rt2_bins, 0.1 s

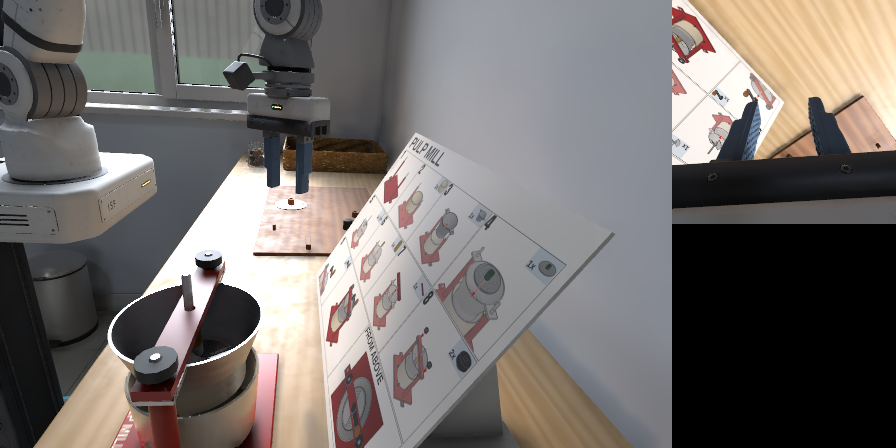R 505 -188 1053, 0 0 -100, -83 55 0, 42. Base. Camera 541 -743 1202, 7 93 -36, 100 -5 6

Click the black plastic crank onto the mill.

0 131 135 126 128 128 142 158 128 128 128
